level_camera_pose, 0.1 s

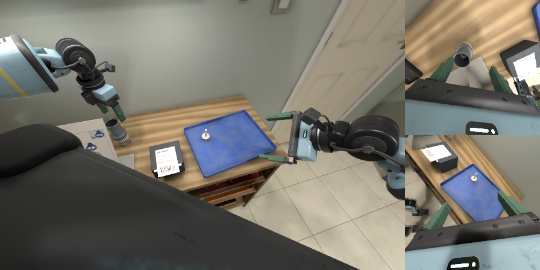R 195 363 280, -61 63 49, 24 -44 86, 110. L -330 393 411, 1 100 -1, 88 -1 -48, 82. Base. Head 23 52. Camera 585, 0 78 62, 100 0 0
R549591320439563549524456586110 L418598353501600499588499452082 B500500500 E500500

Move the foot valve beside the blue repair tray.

R548598319433552553540465585110 L412601353501600500599499485082 E500499
